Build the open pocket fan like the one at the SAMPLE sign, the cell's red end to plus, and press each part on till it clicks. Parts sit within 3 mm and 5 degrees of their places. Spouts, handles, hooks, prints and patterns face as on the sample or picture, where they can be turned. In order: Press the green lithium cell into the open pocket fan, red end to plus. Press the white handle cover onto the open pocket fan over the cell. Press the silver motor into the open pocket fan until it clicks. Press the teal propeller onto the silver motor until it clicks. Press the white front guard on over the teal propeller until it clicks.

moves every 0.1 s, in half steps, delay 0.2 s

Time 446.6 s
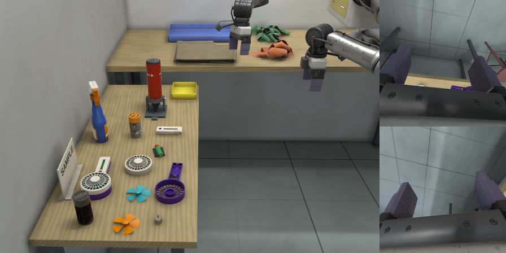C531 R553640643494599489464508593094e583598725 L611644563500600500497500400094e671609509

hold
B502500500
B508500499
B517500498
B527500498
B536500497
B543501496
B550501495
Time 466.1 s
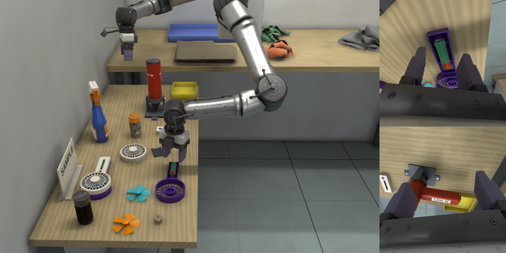C531 R426650657493599490472508596094e463608736 L484695523497600500586503448051e566636530

L494492537497572506500
L495494538497572506500
L494494537496572504500
L494496537494572506500e481460471
L494498537494572506500
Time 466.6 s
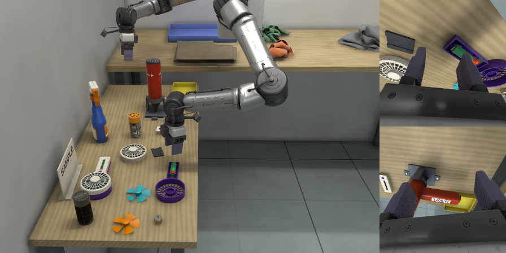C531 R426650657493599490472508596094e463608736 L483693532493600501537503407051e565628523

L494500537494572506500
L495500538493572504500
L494500540491572506500
L492500538491572506500
L494500537491572506500
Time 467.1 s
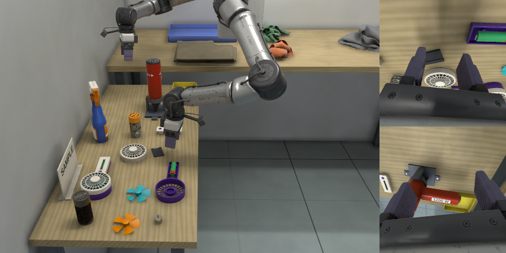C531 R426650657493599490472508596094e463608736 L481692542489599500474497404051e559618516

L494498537491572506500
L494498537490572504500
L495500538489572505500
L494500537489570505500
L495500538489570505500
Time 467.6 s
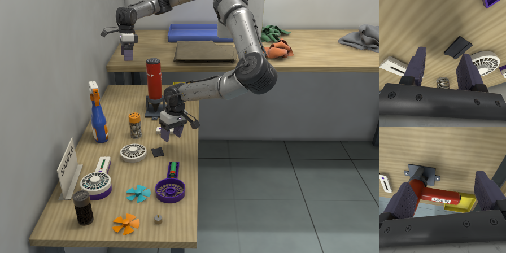C531 R426650657493599490472508596094e463608736 L480692552484599501421488439051e549610511

L494498537487570507500
L492500538487572507500
L495500538486572505500
L494500537484570504500
L495500538484570504500
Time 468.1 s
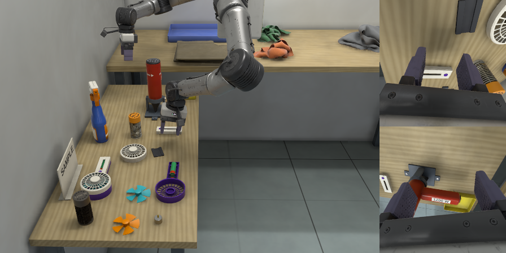C531 R426650657493599490472508596094e463608736 L478692561479598501402479499051e538607509

L494500540484570507500
L494500537484570507500e494530511
L494502537483570505500e490532513
L495504538482570504500
L494502540480572505500
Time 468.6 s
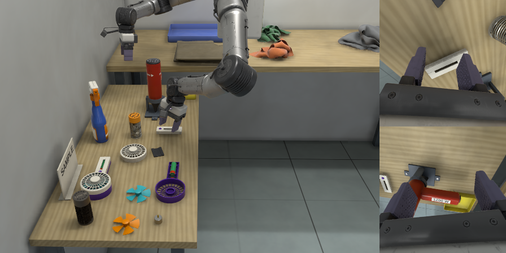C531 R426650657493599490472508596094e463608736 L477692571475597501422479559051e533612511

L492504538480570505500
L494506537480570505500
L494510537482568507500
L495514535482564507500
L497518528484550504500
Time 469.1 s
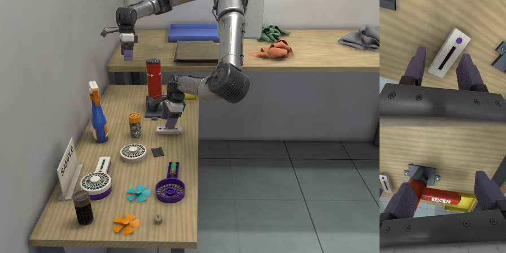C531 R426650657493599490472508596094e463608736 L475694581470596501479492597051e528621515

L498522516490530501500
L500518506496512501500
hold
L500502500500500500500
hold
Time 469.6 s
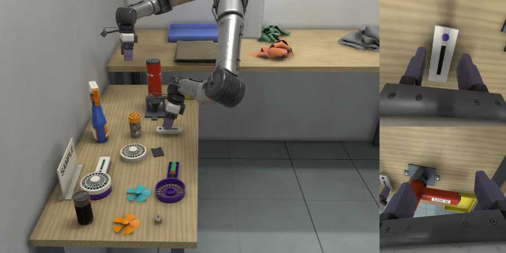C531 R426650657493599490472508596094e463608736 L475698585469595501504500600051e526626518

hold
L500506500
L499516499
L499526499
L499530501
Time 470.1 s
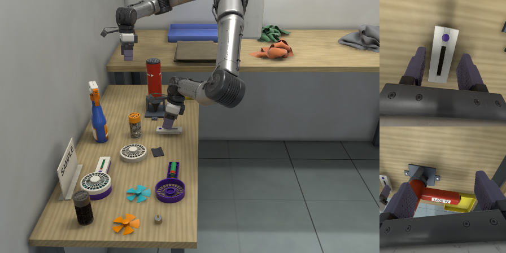C531 R426650657493599490472508596094e463608736 L474699585469595501504500600051e527627518

L500526500
L500520500
L500512500
hold
hold
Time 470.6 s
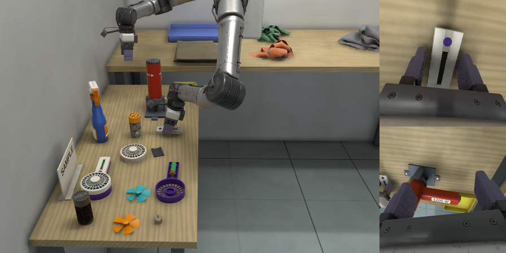C531 R426650657493599490472508596094e463608736 L474705585469595501504500600051e527629520

hold
L501500499500500500460
L500500500500500500460
L500500500500500500460
hold
L500500500500500500460
L500500500500500500490
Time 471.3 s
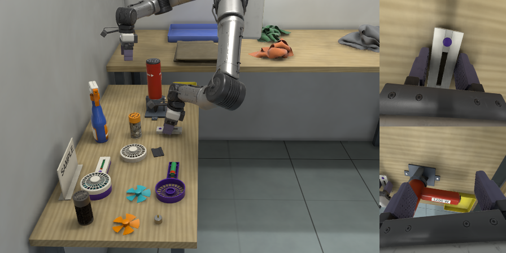C531 R426650657493599490472508596094e463608736 L474705585469595501504500600038e527630520

L500498500500500500490
L500486500500500500490
L500472494500498500500
L503458475501486499500e505464479
L508450451503472494500
L511458420503454492500
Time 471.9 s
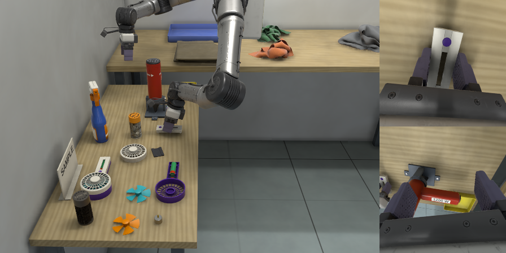C531 R426650657493599490472508596094e463608736 L474702585469595501503500600037e527628519

L514472397504442490500
L516488384503434492500
L517494383502432493500
L516500384499430496500
L516500384497430497500
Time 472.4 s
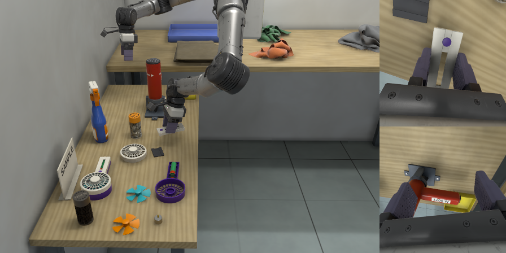C531 R426650657493599490472508596094e463608736 L478694561477597491457498590037e527602508

L517500383496430499500
L517500383494432500500
L516502384493432501500
L516504390493434501500
L514508405493444504500
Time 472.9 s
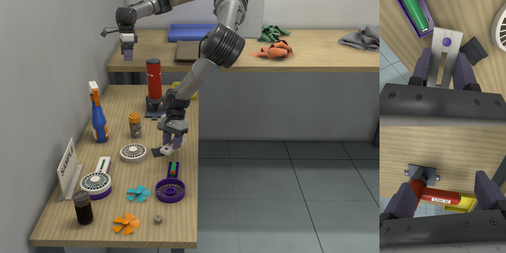C531 R426650657493599490472508596094e463608736 L481694535487597479416500555037e522585506

L511510425493458504500
L508516456494474503500
L503518480497488500500
L501514496500496500500
hold
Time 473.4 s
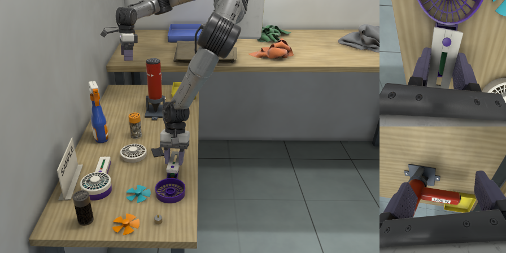C531 R426650657493599490472508596094e463608736 L484696513496595470401500514037e520580506

hold
hold
L497496503500496500500
L493492504500492500500
L489496503500490500500
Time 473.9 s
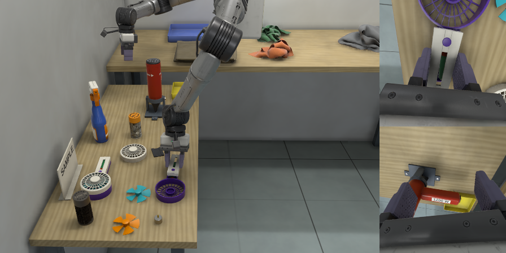C531 R426650657493599490472508596094e463608736 L485698512496595470401500512037e521582506

L490502501500490500500
hold
hold
hold
L500506500
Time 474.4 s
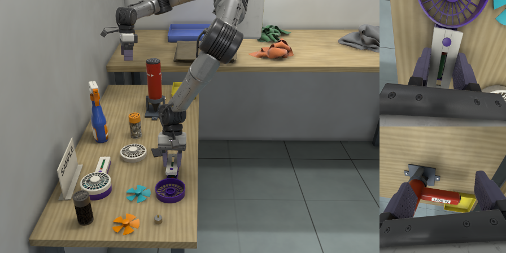C531 R426650657493599490472508596094e463608736 L483697513498595470400500505037e521584506

L500514500
L500520500
L500522500
L500520500
L499516499
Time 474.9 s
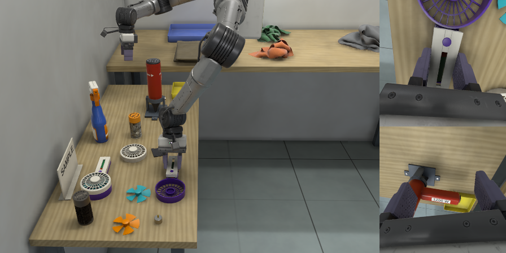C531 R426650657493599490472508596094e463608736 L483700513498595470400500505037e522587506

L499508499
hold
hold
L501508501
L501514501
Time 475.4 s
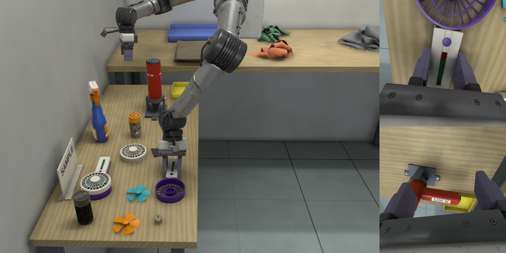C531 R426650657493599490472508596094e463608736 L483703513498595469400500505037e524591506

L503522503
L503530503
L504538504
L504542504
L504544504
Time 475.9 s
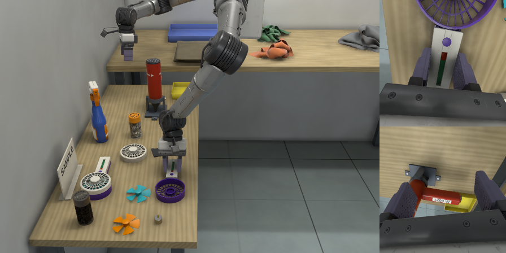C531 R426650656493599490472508596094e463608736 L483703513498595469400500505037e525592506

L504542504
L504532504
R500500508 L500504508500500500500
hold
hold
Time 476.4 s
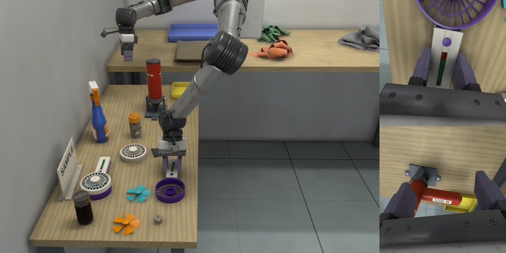C531 R426651656493599490472508596094e463608736 L483703513498595468400500505037e524592506

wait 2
R500500500 L500502500
L501500501
L501498501
L501496501
L499492499
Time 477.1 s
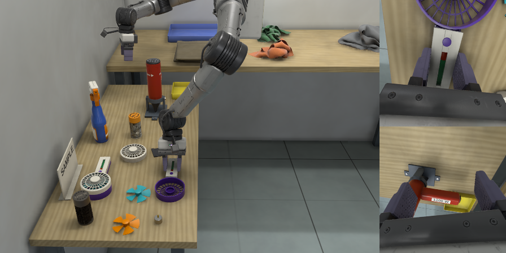C531 R426651657493599490472508596094e463608736 L483703514498595468400500505037e524592506

L500492497
hold
hold
hold
hold
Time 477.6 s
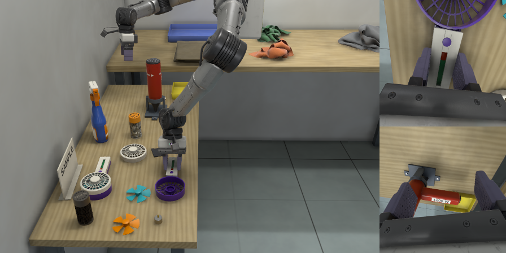C531 R426651657493599490472508596094e463608736 L483702514498595469400500505037e524590506

L500506500
L500510500
hold
hold
hold
L499502499500500500510
